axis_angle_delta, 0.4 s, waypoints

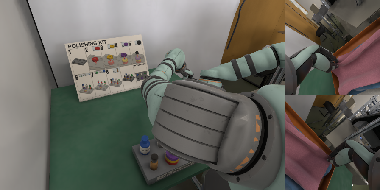R 499 21 56, 0 0 -100, 53 -85 0, 0, tips 13 35 103, 14 46 105, 4 44 104. L 666 131 59, 0 0 -100, -64 77 0, 0, tips 13 -31 104, 20 -41 105, 4 -42 104. Base. Camera -112 296 532, 81 8 -58, 9 -100 0

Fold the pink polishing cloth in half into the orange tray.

right position: -0.5 0.9 -0.9; thumb: 0.2 1.5 -0.6; index: 0.2 -1.4 -0.6; middle: 0.0 -0.4 -0.2
left position: -0.4 0.7 -0.7; rotation: 0.19 -0.72 -0.67 0.1; thumb: 0.2 -1.8 -0.8; index: -0.4 1.2 -0.6; middle: 0.0 0.3 -0.2
base: 0.0 0.0 0.0
